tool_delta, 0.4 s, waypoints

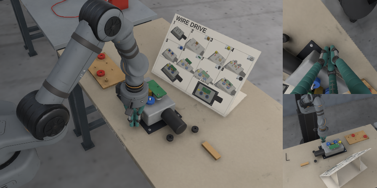R -13 855 706, 0 100 0, -85 0 -53, 9. Base. Camera 877, 1 70 71, 100 -2 0

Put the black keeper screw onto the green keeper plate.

R500500492500500501491 B500499500
